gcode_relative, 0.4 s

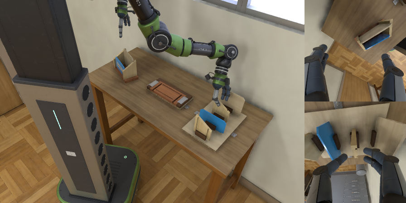R 162 -678 130, -13 -22 -97, 85 -53 0, 38, tips 0 -28 146, 12 28 146, -12 28 146. L 562 -79 254, 0 0 -100, -100 0 0, 126, tips 0 75 145, 12 -74 147, -12 -74 147. Base. Camera -771 -526 968, 71 15 -69, 19 -98 -1

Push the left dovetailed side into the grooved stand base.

T1 G91 G1 X-4.4 Y-7.9 Z-32.5 A-0.8 B-1.3 C0.0 S20.2
T1 M100 (thumb) 0.0 3.2 0.6
T1 M100 (index) 0.0 -4.7 0.0
T1 M100 (middle) 0.0 -4.7 0.0
